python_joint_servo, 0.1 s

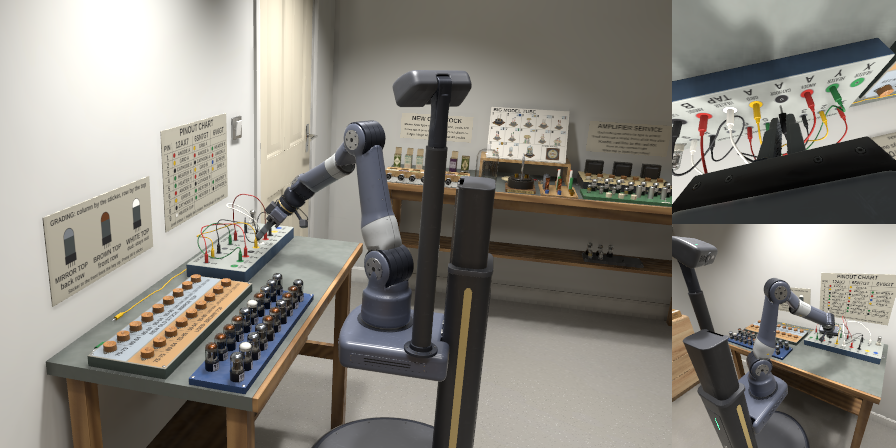R joints 36 25 96 47 38 -76, 524 -214 108, 64 9 -77, -13 99 1, 10. Torso joints 378. Base. Camera -168 1675 767, 21 -93 -29, -97 -23 3
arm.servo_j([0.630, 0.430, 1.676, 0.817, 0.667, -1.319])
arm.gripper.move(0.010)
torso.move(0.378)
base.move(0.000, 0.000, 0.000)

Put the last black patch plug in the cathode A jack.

arm.servo_j([0.633, 0.470, 1.708, 1.068, 0.620, -1.581])
arm.gripper.move(0.000)
